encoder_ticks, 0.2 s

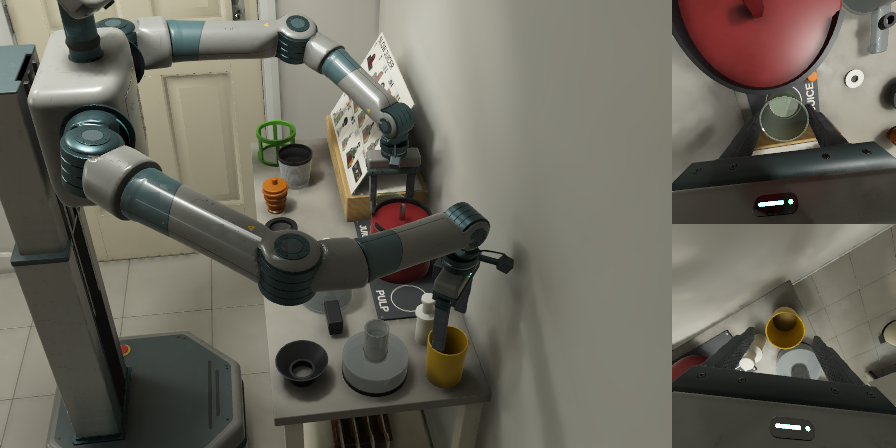R joints 79 43 -83 64 -97 87 -121, 732 -417 152, 0 0 -100, -61 -79 0, 108. L joints 87 13 -108 68 -86 71 -38, 710 62 90, 0 0 -100, -100 5 0, 78. Torso joints 740. Base. Camera 354 -1388 1242, 11 77 -63, 99 -14 0
2952,2535,1107,2779,943,3034,669,108,3032,2195,815,2818,1070,2852,1616,78,740,0,0,2048

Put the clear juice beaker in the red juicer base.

2952,2535,1107,2779,943,3034,669,108,3032,2194,814,2819,1070,2853,1618,100,740,0,0,2048
